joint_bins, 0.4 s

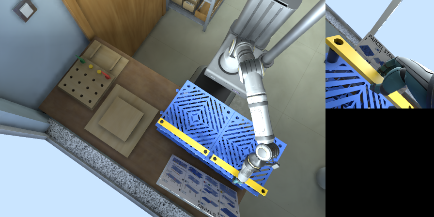R joints -16 42 31 61 -51 55 58, 591 294 288, 3 4 -100, 100 -3 3, 23, tips 12 21 104, 18 56 105, 4 57 105. Torso joints 573. Base. Camera 707 -32 1264, -18 -13 -98, -56 83 -1

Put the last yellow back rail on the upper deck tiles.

125 130 125 129 125 128 130 85 127 114 131 128 137 130 128 134 129 128 128 128 128
